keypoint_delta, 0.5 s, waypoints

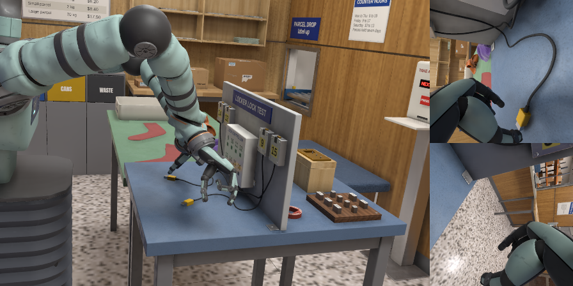R 36 365 862, -8 85 -52, 99 0 -15, 27, tips 13 12 104, 13 67 105, 5 36 62. L -93 437 1250, -51 84 17, -32 0 -95, 27, tips 13 -12 104, 13 -67 106, 5 -36 63. Base. Camera 1338, 2 27 96, 100 -8 0

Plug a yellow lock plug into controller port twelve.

R500500500496500500505500499t500500500i500500500m500500499 L501526502505502510495502486t499493500i500511500m500500500 B500500500
